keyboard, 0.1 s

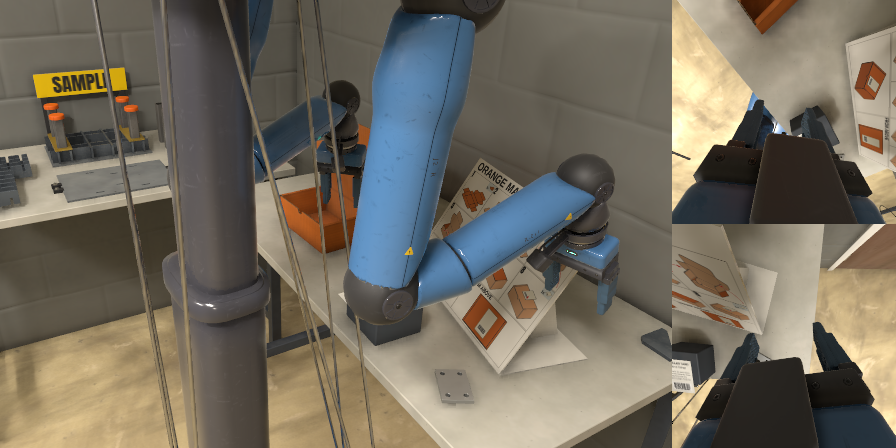R 401 508 799, 24 95 22, 67 1 -74, 79. L 26 509 1152, 4 99 15, 97 0 -26, 56. Base. Camera 725, 1 44 90, 100 -3 0

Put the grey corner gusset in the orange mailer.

B 1 -10 0.0
